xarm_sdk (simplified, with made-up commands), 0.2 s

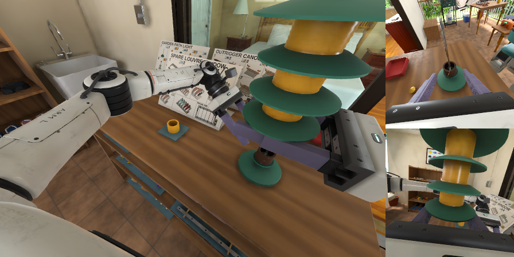R 376 9 316, 19 98 0, 98 -19 0, 77. L 540 -28 137, -28 -75 -60, -94 35 0, 84. Base. Head 21 42. Camera 148 31 466, 69 27 -67, 37 -93 0
right.set_servo_cartesian([376.1, 8.9, 316.2, 58.8, -89.7, -159.7])
right.set_gripper_position(514)
left.set_servo_cartesian([540.3, -27.5, 136.5, 180.0, -53.5, -110.4])
left.set_gripper_position(558)
base.move(0.0, 0.0, 0.0)
head.move(21.4, 41.8)

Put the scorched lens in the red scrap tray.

right.set_servo_cartesian([375.9, 8.8, 317.1, 100.9, -89.7, -201.8])
left.set_servo_cartesian([531.6, -49.2, 120.5, 180.0, -53.5, -110.4])
left.set_gripper_position(491)
head.move(21.3, 41.7)
